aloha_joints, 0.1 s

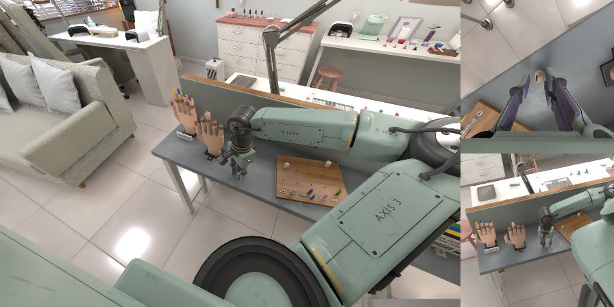R joints 45 109 -94 129 -77 75 -62, 577 122 42, 0 0 -100, 60 80 0, 27. Torso joints 618. Base. Camera 229 28 565, 62 23 -75, 35 -93 0
[0.792, 1.910, -1.641, 2.255, -1.350, 1.309, -1.075, 0.22, 0.618, 0.000, 0.000, 0.000]

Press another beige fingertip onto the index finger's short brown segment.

[0.782, 1.909, -1.655, 2.249, -1.357, 1.301, -1.029, 0.22, 0.618, 0.000, 0.000, 0.000]
